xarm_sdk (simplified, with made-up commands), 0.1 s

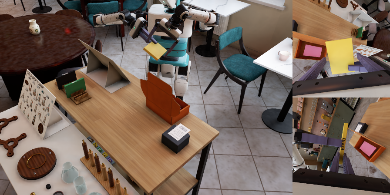R 477 -51 1220, 39 80 -46, 0 -49 -87, 14. L 533 -24 1225, -2 -49 -87, -25 -84 47, 128. Base. Camera 1836 178 1943, -75 -15 -64, -20 98 1
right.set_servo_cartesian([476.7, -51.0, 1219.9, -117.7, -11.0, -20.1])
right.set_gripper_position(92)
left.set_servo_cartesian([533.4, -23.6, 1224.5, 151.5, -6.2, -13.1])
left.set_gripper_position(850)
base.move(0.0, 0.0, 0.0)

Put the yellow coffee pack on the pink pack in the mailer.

right.set_servo_cartesian([476.3, -51.0, 1220.3, -117.6, -11.1, -20.1])
right.set_gripper_position(0)
left.set_servo_cartesian([532.5, -28.8, 1215.3, 151.8, -6.4, -13.1])
left.set_gripper_position(584)
